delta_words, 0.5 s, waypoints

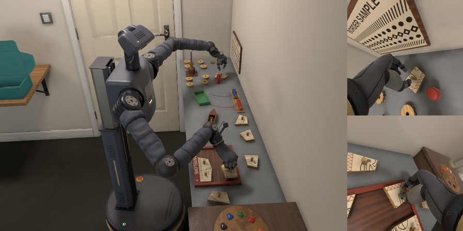R 216 1131 1153, 3 100 -3, 73 -4 -68, 1, tips 16 34 124, 17 56 125, 6 45 63, -10 43 56, -22 41 51. L 299 1111 2171, 0 100 -1, -81 0 -58, 13, tips 15 -27 124, 15 -67 125, 7 -43 74, -10 -40 66, -21 -39 60. Base. Camera 1976, -3 57 82, 100 5 0

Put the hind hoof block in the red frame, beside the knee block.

R down 1 tipaway 0 close 1t501509498i501492497m500499501r500499500l501499501 L down 16 away 2 tipaway 0 open 1t500500500i500500500m500500500r500500500l500499500 B500500500
